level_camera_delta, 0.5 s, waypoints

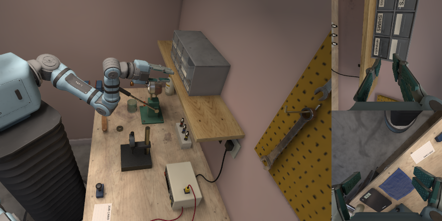R -282 702 128, 0 100 0, 56 0 83, 120. L 49 428 716, 91 24 34, 19 -96 19, 30. Camera 928, 7 66 75, 99 -10 0

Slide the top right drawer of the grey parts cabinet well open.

R500500500500500500500 L503478539520503480500
